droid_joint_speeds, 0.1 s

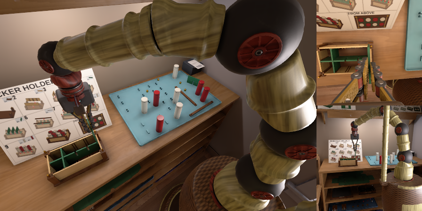R joints -44 12 22 79 0 67 40, 468 419 980, 0 -1 -100, 6 -100 1, 4. Torso joints 70. Base. Camera 58 383 1458, 58 -38 -72, -49 -87 7

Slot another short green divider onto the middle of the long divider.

[-0.29, 0.32, -0.08, -0.32, 0.04, 0.04, 0.37, 1.00, 0.000, 0.000, 0.000, 0.00]
